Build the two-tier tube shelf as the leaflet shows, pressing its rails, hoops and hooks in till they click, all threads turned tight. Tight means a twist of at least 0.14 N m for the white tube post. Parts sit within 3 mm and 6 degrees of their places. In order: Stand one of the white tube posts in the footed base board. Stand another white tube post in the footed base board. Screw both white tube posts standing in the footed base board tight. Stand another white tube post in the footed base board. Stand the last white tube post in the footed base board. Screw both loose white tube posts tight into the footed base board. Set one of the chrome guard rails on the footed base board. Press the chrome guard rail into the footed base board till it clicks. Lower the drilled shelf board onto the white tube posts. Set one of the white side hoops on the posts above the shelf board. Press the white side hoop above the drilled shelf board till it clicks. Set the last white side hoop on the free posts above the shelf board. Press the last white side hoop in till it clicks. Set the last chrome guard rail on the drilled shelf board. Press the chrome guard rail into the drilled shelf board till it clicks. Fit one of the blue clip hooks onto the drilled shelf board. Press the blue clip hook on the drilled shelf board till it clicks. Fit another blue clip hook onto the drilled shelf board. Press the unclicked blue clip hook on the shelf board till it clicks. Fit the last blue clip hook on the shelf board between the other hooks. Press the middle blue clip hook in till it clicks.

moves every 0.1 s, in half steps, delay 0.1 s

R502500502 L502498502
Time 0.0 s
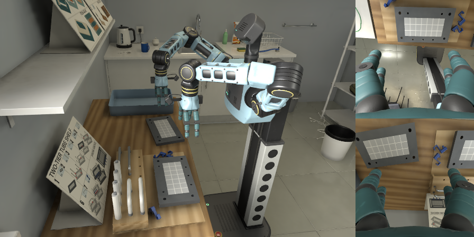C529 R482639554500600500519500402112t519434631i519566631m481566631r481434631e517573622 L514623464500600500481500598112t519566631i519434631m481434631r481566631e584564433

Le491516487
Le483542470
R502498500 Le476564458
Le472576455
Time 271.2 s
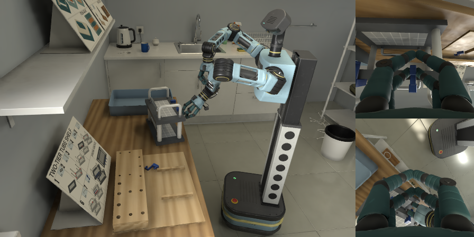C529 R548646635500600500586500450000t519492629i519503626m481505627r481494627e593578697 L515677584431569477532501405000t519508630i519495630m481488631r481506631e556591536

Rm500505502r500495502
hold
Rt500511495i500486492m500486492r500514492
Rt500522487i500470479m500470479r500530479
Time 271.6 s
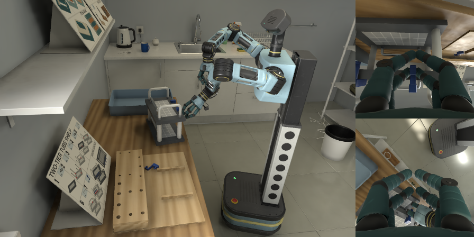C529 R548646635500600500586500450000t519491629i519505627m481507628r481493627e593578697 L515677584431569477532501405000t519508630i519495631m481488631r481506631e556591536

Rt500525483i500467472m500466472r500534472
Rt500520487i500473478m500472478r500528478
Rt500514492i500480486m500479486r500521486
Rt500507497i500489493m500487493r500513493
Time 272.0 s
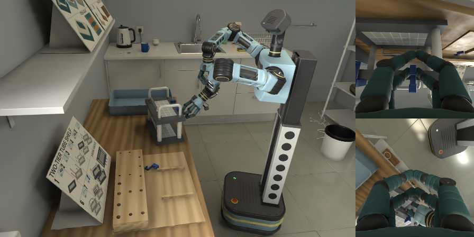C529 R548646635500600500586500450000t519493627i519502626m481505626r481495626e593578697 L515677584431569477532501405000t519508630i519495631m481488631r481506631e556591536

Rt500501499i500497498m500496498r500504498 Li500503498
Rt500495503i500507503m500506503r500494503
hold
Rt500498501i500504502m500502501r500497501
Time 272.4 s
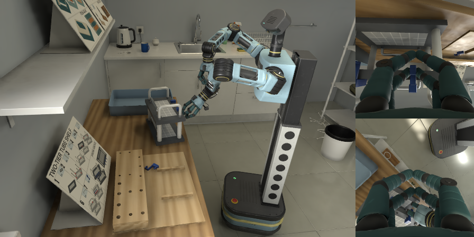C529 R548646635500600500586500450002t519489630i519507627m481509629r481491628e593578697 L515677584431569477532501405000t519508630i519495630m481488631r481506631e556591536

Rt500512493i500484490m500483489r500517490
Rt500524485i500468476m500468476r500532476
Rt500524484i500468473m500467473r500533473
Rt500517490i500476483m500475482r500525482
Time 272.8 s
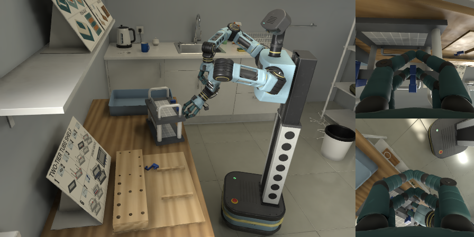C529 R548646635500600500586500450000t519493627i519502625m481504626r481495626e593578697 L515677584431569477532501405000t519508630i519495630m481488631r481506631e556591536

Rt500511494i500484490m500483489r500517489
Rt500505498i500493496m500491495r500509495
Rt500498501i500501501m500501500r500500501
Rt500495503i500507503m500506503r500494503
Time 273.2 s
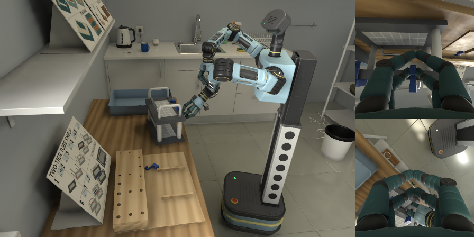C529 R548646635500600500586500450000t519492628i519504626m481506626r481494626e593578697 L515677584431569477532501405000t519508630i519495630m481488631r481506631e556591536

Rt500495502
Rt500504499i500495498m500495498r500505498
Rt500518490i500477485m500477485r500523485
Rt500527482i500465472m500465471r500536471
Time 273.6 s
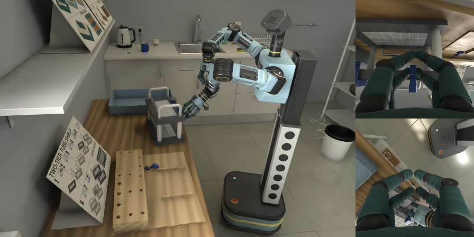C529 R548646635500600500586500450000t519492628i519503626m481505626r481494627e593578697 L515677584431569477532501405000t519508630i519495630m481488631r481506631e556591536

Rt500521486i500471477m500470476r500530476
Rt500515492i500479486m500478485r500522485
Rt500509496i500487493m500486492r500514492
Rt500503499i500496498m500495498r500505498
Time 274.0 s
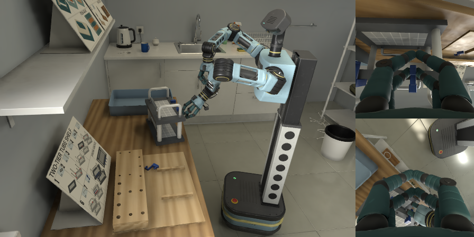C529 R548646635500600500586500450000t519493628i519502625m481505626r481495626e593578697 L515677584431569477532501405000t519508630i519495630m481488631r481506631e556591536

Rt500496502i500505502m500504502r500496502
Rt500495502i500507503m500506503r500494503
hold
Rt500510496i500488494m500486493r500514493
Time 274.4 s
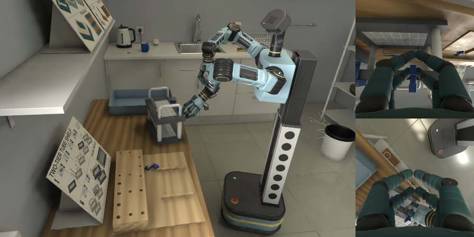C529 R548646635500600500586500450004t519488630i519508628m481510629r481490629e593578697 L515677584431569477532501405000t519508630i519495630m481488631r481506631e556591536

Rt500522487i500471480m500470479r500530479
Rt500526483i500465472m500465471r500535471
Rt500519488i500474480m500472479r500528479
Rt500513493i500482488m500480487r500520487
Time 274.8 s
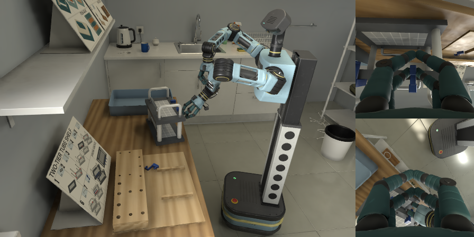C529 R548646635500600500586500450000t519493628i519502625m481504626r481495626e593578697 L515677584431569477532501405000t519508630i519495630m481488631r481506631e556591536

Rt500507497i500490495m500489494r500512494
Rt500501500i500499500m500498499r500503499
Rt500495502i500506503m500505502r500495502
Ri500506502m500505502r500495502
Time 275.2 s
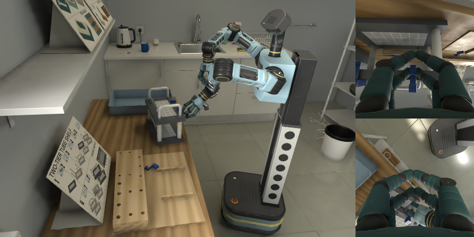C529 R548646635500600500586500450000t519491629i519505627m481507627r481493628e593578697 L515677584431569477532501405000t519508630i519495630m481488631r481506631e556591536

hold
Rt500510495i500486492m500486492r500514492
Rt500522487i500470479m500470479r500530479
Rt500526483i500466472m500466472r500534472
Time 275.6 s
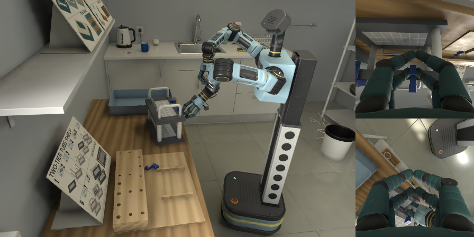C529 R548646635500600500586500450000t519493628i519503625m481505626r481495626e593578697 L515677584431569477532501405000t519508630i519495630m481488631r481506631e556591536

Rt500519489i500475482m500474481r500526481
Rt500512494i500483490m500482489r500518489
Rt500506498i500492496m500491495r500510495
Rt500500501i500501501m500500501r500501500
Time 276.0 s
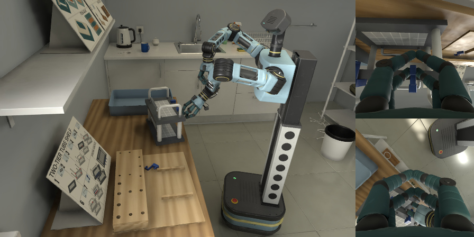C529 R548646635500600500586500450000t519492628i519503626m481505626r481494627e593578697 L515677584431569477532501405000t519508630i519495630m481488631r481506631e556591536

Rt500496502i500506503m500506503r500495503
Rr500495502
Li500504499
Rt500511495i500486492m500485492r500514492
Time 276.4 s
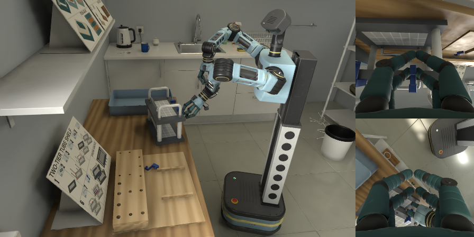C529 R548646635500600500586500450003t519488630i519508628m481510629r481490629e593578697 L515677584431569477532501405000t519508630i519495630m481488631r481506631e556591536

Rt500522487i500471479m500469479r500531479
Rt500525483i500467472m500466471r500534472
Rt500518489i500475481m500474481r500526481
Rt500511494i500483489m500482488r500518488
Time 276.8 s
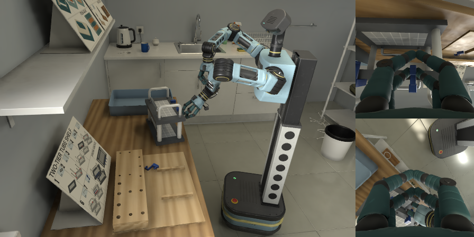C529 R548646635500600500586500450000t519493628i519503625m481505626r481495626e593578697 L515677584431569477532501405000t519508630i519495631m481488631r481506631e556591536

Rt500505498i500492496m500491495r500509495
Rt500499501i500501500m500500499r500501500
Rt500495503i500507503m500506503r500494503
Rt500496502
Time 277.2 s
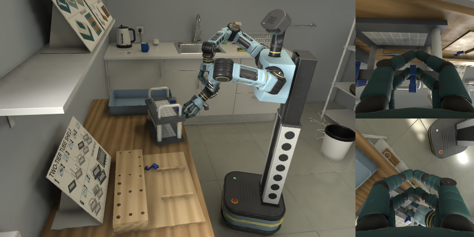C529 R548646635500600500586500450000t519490629i519505627m481507627r481493628e593578697 L515677584431569477532501405000t519508630i519495631m481488631r481506631e556591536

Rt500501499i500499499m500498499r500501499
Rt500515492i500480488m500479487r500521487 Li500503498
Rt500525484i500466474m500466473r500534473
Rt500521486i500471477m500470476r500530476
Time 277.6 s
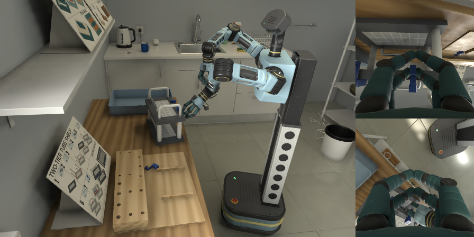C529 R548646635500600500586500450000t519493628i519503625m481505626r481495626e593578697 L515677584431569477532501405000t519508630i519495630m481488631r481506631e556591536

Rt500515491i500479485m500478484r500522484
Rt500509495i500487492m500486491r500514491
Rt500502499i500496498m500495498r500505498
Rt500496502i500505502m500504502r500496502
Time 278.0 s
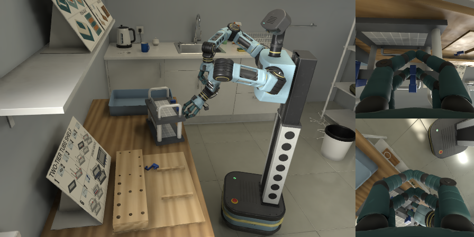C529 R548646635500600500586500450000t519492628i519502625m481505626r481494626e593578697 L515677584431569477532501405000t519508630i519495630m481488631r481506631e556591536

Rt500495502i500507503m500506503r500494503
Rt500496502
Rt500507497i500491496m500490495r500511495
Rt500520489i500473483m500472482r500528482
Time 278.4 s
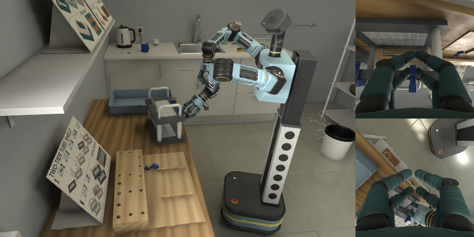C529 R548646635500600500586500450004t519488630i519508628m481510629r481490629e593578697 L515677584431569477532501405000t519508630i519495630m481488631r481506631e556591536

Rt500527482i500465472m500464471r500536471
Rt500520488i500474480m500472479r500528479
Rt500513493i500482488m500480487r500520487
Rt500507497i500491495m500489494r500512494
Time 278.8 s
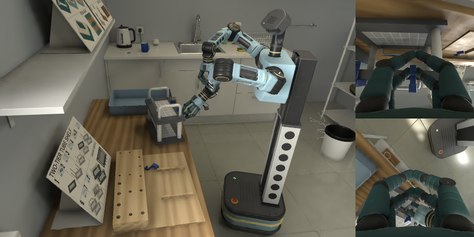C529 R548646635500600500586500450000t519493628i519502625m481505626r481495627e593578697 L515677584431569477532501405000t519508630i519495630m481488631r481506631e556591536

Rt500501500i500499500m500498499r500503499
Rt500496502i500507503m500505502r500495502
Rt500496502m500505502r500495502
hold
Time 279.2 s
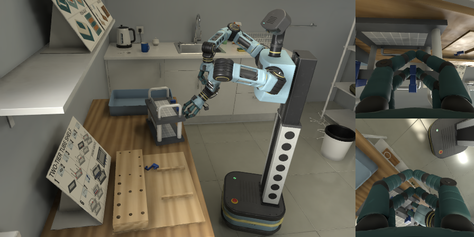C529 R548646635500600500586500450000t519490629i519506627m481508628r481492628e593578697 L515677584431569477532501405000t519508630i519495630m481488631r481506631e556591536

Rt500511494i500485491m500484491r500516491
Rt500523486i500469478m500469478r500532477
Rt500525483i500467472m500466472r500534471
Rt500517490i500476483m500475482r500525482
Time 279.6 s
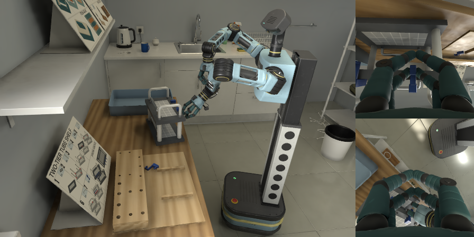C529 R548646635500600500586500450000t519492628i519504626m481506627r481494627e593578697 L515677584431569477532501405000t519508630i519495630m481488631r481506631e556591536

Rt500511494i500485490m500483489r500517489
Rt500505498i500493496m500492495r500509495
Rt500498501i500502501m500501500r500499500
Rt500495503i500507504m500506503r500495503
Ri500506503r500495502
Rt500501500i500500501m500500501r500501500
Rt500515493i500480489m500480489r500519489
Rt500525484i500467475m500466474r500533475
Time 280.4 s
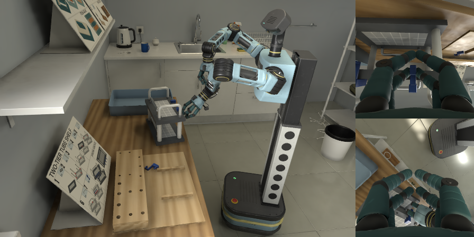C529 R548646635500600500586500450000t519492629i519504627m481506627r481494627e593578697 L515677584431569477532501405000t519508630i519495630m481488631r481506631e556591536

Rt500523485i500469474m500469474r500531475
Rt500516490i500477483m500477483r500523483
Rt500510495i500485491m500485491r500515491
Rt500503498i500494496m500494496r500506496
Rt500497501i500503501m500503501r500497501
Rt500495503i500506503m500505503r500494503
Rt500496502
Rt500507497i500491495m500490495r500510495
Rt500521488i500474482m500473481r500528482
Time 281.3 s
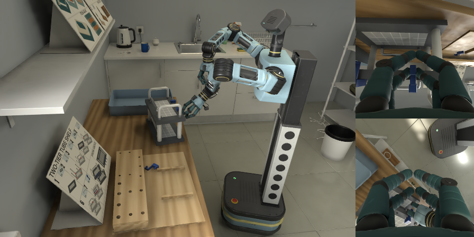C529 R548646635500600500586500450003t519488630i519507628m481509629r481490629e593578697 L515677584431569477532501405000t519508630i519495630m481488631r481506631e556591536

Rt500527482i500465471m500465470r500536471
Rt500520488i500473480m500472479r500528479
Rt500513493i500482488m500480487r500520487
Rt500507497i500490495m500488494r500511494 Li500504499
Rt500501500i500499500m500497499r500502499
Rt500496502i500506503m500505502r500495502
Rt500496502i500506502m500505502r500495502
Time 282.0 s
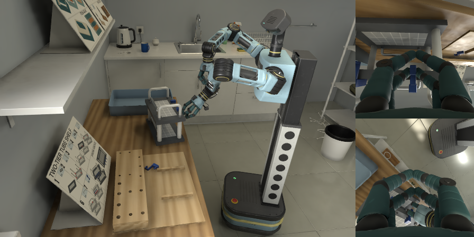C529 R548646635500600500586500450000t519491629i519504627m481507628r481493627e593578697 L515677584431569477532501405000t519508630i519495631m481488631r481506631e556591536

hold
Rt500509496i500488494m500487494r500513494
Rt500521488i500471481m500471481r500529481
Rt500526483i500465472m500465471r500535472
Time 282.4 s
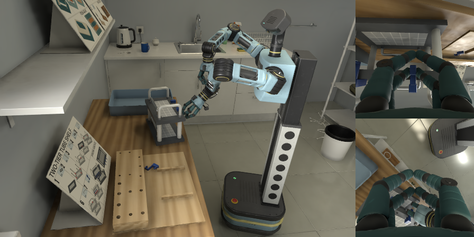C529 R548646635500600500586500450000t519493628i519503626m481505627r481495627e593578697 L515677584431569477532501405000t519508630i519495631m481488631r481506631e556591536

Rt500520488i500473480m500472479r500527479
Rt500514492i500481487m500480486r500519486
Rt500507496i500490494m500489493r500511493
Rt500501500i500499499m500498499r500502499 Li500503498
Rt500496502i500507503m500506502r500494503
Rm500505502
Rr500496502
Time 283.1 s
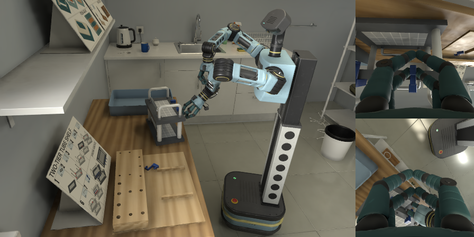C529 R548646635500600500586500450000t519490630i519506627m481508628r481492628e593578697 L515677584431569477532501405000t519508630i519495630m481488631r481506631e556591536

Rt500511494i500484491m500484491r500516491
Rt500523486i500469477m500468477r500532477
Rt500524484i500467473m500467473r500534473
Rt500517490i500477483m500476483r500525482
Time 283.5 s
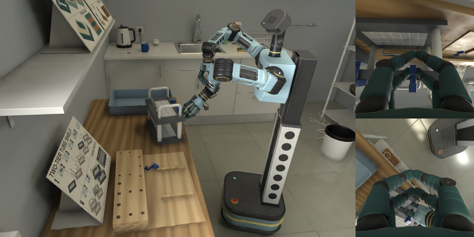C529 R548646635500600500586500450000t519491628i519504626m481506627r481494627e593578697 L515677584431569477532501405000t519508630i519495630m481488631r481506631e556591536

Rt500510495i500485490m500484490r500516490
Rt500504498i500493496m500493496r500508496
Rt500498501i500502501m500502501r500498501
Rt500495503i500506503m500506503r500495503
Rt500496502r500495502
Rt500499501i500503502m500502502r500498501
Rt500511495i500486493m500485493r500514493
Rt500522488i500471480m500470480r500530480
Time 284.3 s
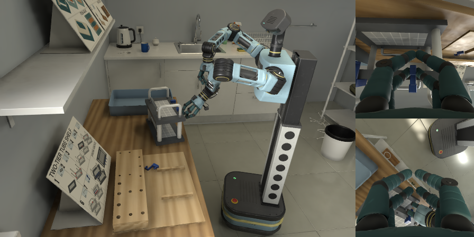C529 R548646635500600500586500450000t519491629i519505628m481507628r481493628e593578697 L515677584431569477532501405000t519508630i519495630m481488631r481506631e556591536

Rt500525483i500466471m500465471r500535471
Rt500519488i500473479m500473479r500528479
Rt500513493i500482488m500480487r500519487
Rt500506497i500490494m500489494r500511494
Rt500500501i500499499m500498499r500502499
Rt500495502i500506502m500505502r500495502
Ri500505502
Ri500504502
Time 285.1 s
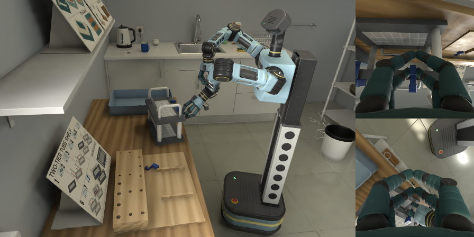C529 R548646635500600500586500450002t519489630i519507627m481508628r481491628e593578697 L515677584431569477532501405000t519508630i519495630m481488631r481506631e556591536

Rt500512494i500484492m500484491r500516491
Rt500523487i500469478m500469478r500531478
Rt500525484i500467472m500466472r500534472
Rt500517490i500476482m500475482r500525482
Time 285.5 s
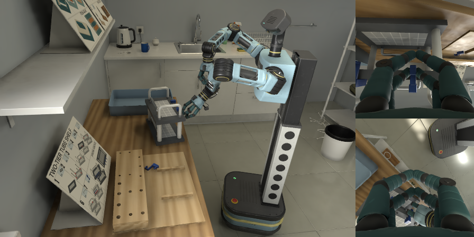C529 R548646635500600500586500450000t519492628i519504626m481506627r481494627e593578697 L515677584431569477532501405000t519508630i519495630m481488631r481506631e556591536

Rt500511494i500484489m500483489r500517489
Rt500505498i500493496m500491495r500509495
Rt500498501i500502501m500501500r500499500
Rt500495503i500506503m500505503r500495503
Rt500496502m500505502r500495502
Rt500501500i500499500m500500499r500501500
Rt500515492i500480488m500481488r500519488 L502502501
Rt500525484i500467475m500467475r500533475 L502506501
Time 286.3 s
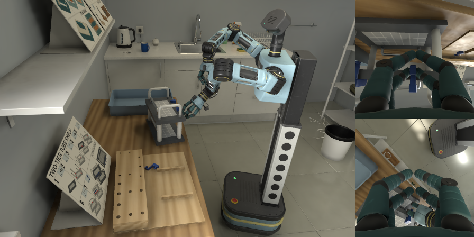C529 R548646635500600500586500450000t519490629i519506628m481508628r481492628e593578697 L515677584431569477532501405000t519508630i519495630m481488631r481506631e556591536

Rt500523485i500469475m500469475r500531475 L502508501498498501500
Rt500516491i500477484m500477484r500523484 L504510501497498503500
Rt500510495i500485491m500485491r500515491 Lt500501500i500500499m500502499r500499499
Rt500504499i500494497m500494497r500506497 L504504501t500508501i500491501m500496500r500508500
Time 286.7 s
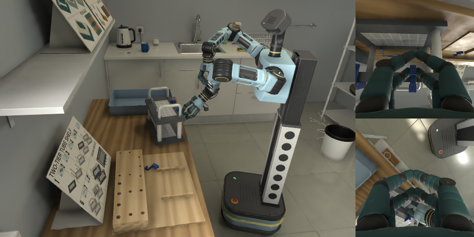C529 R548646635500600500586500450000t519493628i519503626m481505626r481495626e593578697 L515678584431568476533500406000t519508630i519495630m481488631r481506631e556592537

Rt500497502i500503502m500503502r500497502 L502500501t500513501i500484501m500491501r500515501
Rt500495502i500506503m500506503r500495503 Lt500512501i500484501m500490501r500515501
hold
Rt500507496i500491495m500490495r500510495
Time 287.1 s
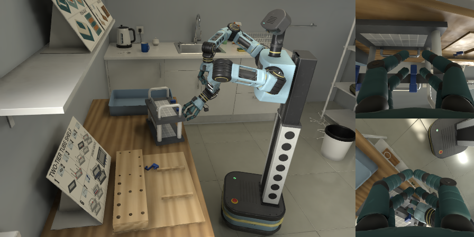C529 R548646635500600500586500450001t519489630i519506628m481509628r481491628e593578697 L516679584430568476533500406024t519521631i519481631m481480631r481519631e556593538

Rt500520489i500473482m500473482r500527482 Li500499500
Rt500527483i500465471m500464471r500535471 L502498501
Rt500520488i500473479m500472479r500528479 L515486504
Rt500513493i500481487m500480487r500520487 L530470510
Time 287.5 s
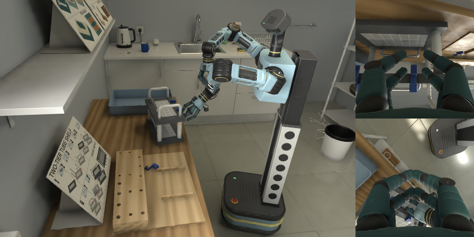C529 R548646635500600500586500450000t519493628i519502626m481504626r481495627e593578697 L516678584430568476533500406028t519522632i519478631m481478632r481522631e556593538

Rt500507496i500489493m500489493r500512493 L544458514
Rt500501500i500498499m500498499r500503499 L546454514
Rt500496502i500506502m500505502r500495502 L536446512
Rt500496502i500506502m500505502r500495502 L519438505500498500500t500495500i500504500m500505500r500495500
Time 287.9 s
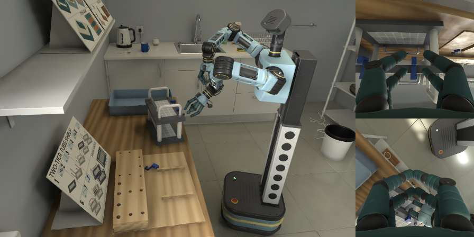C529 R548646635500600500586500450000t519491629i519505627m481507627r481493627e593578697 L522671586430568476533500406028t519522632i519478631m481478632r481522631e557588538

L499428498510476494500t500494500i500505500m500506500r500494500
Rt500508497i500489495m500489495r500511495 L480426490522448489500t500494500i500505500m500506500r500494500
Rt500520489i500473482m500472482r500528482 L463442484538416483500t500494500i500505500m500506500r500494500
Rt500526483i500465472m500464472r500536472 L452464479547396477500t500494500i500505500m500506500r500494500
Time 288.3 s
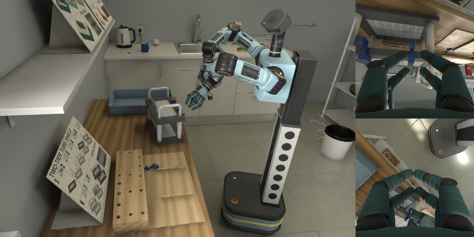C529 R548646635500600500586500450000t519493628i519503626m481505627r481494627e593578697 L521660585440574468553507416016t519515632i519483631m481484632r481516631e559585535

Rt500520487i500473479m500472479r500528479 L445484473552382475500t500494500i500505500m500506500r500494500
Rt500513493i500481488m500480487r500521487 L444494471555378473500t500494500i500505500m500506500r500494500
Rt500507496i500489493m500488493r500512493 L444498469555376473500t500494500i500505500m500506500r500494500
Rt500501500i500498499m500497499r500503499 L446498469555378473500t500494500i500505500m500506500r500494500
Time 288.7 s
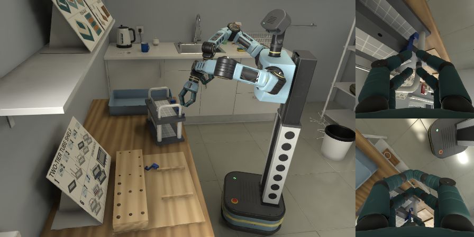C529 R548646635500600500586500450000t519492628i519503626m481505627r481494627e593578697 L512659581477591465595513472002t519508632i519489631m481491632r481509632e557590533

Rt500496502i500506503m500505502r500495502 L454498471547392477500i500505500m500505500
Rt500496502i500506503m500505502 L461498475540412482500i500505500
L476498483525444490500t499497498i500505498m500506497r500494497
Rt500508496i500489494m500489494r500512494 Li500503498m500505498r500495498
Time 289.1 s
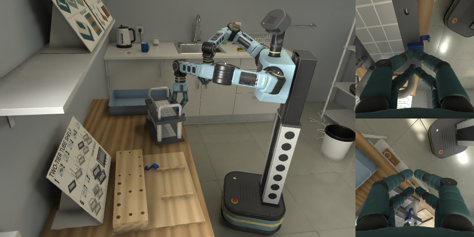C529 R548646635500600500586500450003t519489630i519507628m481509628r481491629e593578697 L506659577503598481597502524000t519505632i519492632m481493632r481507632e556595532

Rt500520489i500473482m500472482r500528482 L499498498504490499500i500503498
Rt500526483i500465471m500465472r500535472 Lt500496498i500505497m500507497r500493497
Rt500520488i500473479m500472479r500528479 Li500506498
Rt500514493i500481487m500480487r500520487 Lr500492497
Rt500507496i500489493m500489493r500512493 Li500506498m500507497
